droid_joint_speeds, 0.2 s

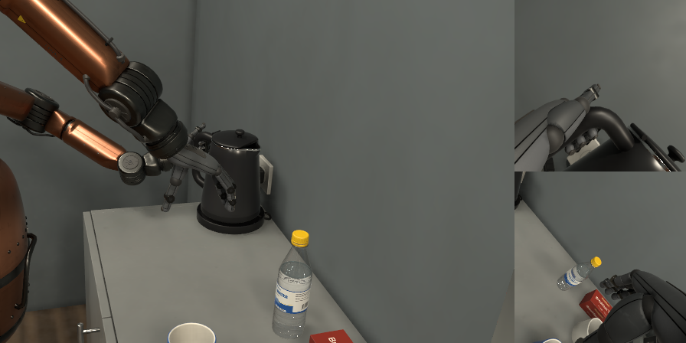R joints 0 11 -27 114 22 15 -50, 466 -358 305, 1 0 -100, 100 0 1, 81, tips 13 -11 103, 18 89 104, 3 90 106, -11 90 102. L joints 57 99 59 88 -61 -54 43, 655 191 187, 76 -59 27, -61 -79 -5, 0, tips 52 -82 67, 18 -36 70, 4 -38 66, -10 -39 62. Torso joints 250. Camera 237 -1158 725, 35 85 -39, 94 -34 9

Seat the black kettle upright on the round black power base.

[0.00, 0.00, 0.00, 0.00, 0.00, 0.00, 0.00, 0.00, 0.000, 0.000, 0.000, 0.000, 0.000, 0.000, 0.000, 0.000, 0.000, 0.000, 0.000, 0.000, -0.04, 0.00, 0.00, -0.09, 0.00, 0.04, 0.03, 1.00, 0.000, 0.000, 0.000, 0.000, 0.000, 0.000, 0.000, 0.000, 0.000, 0.000, 0.000, 0.000, 0.000]
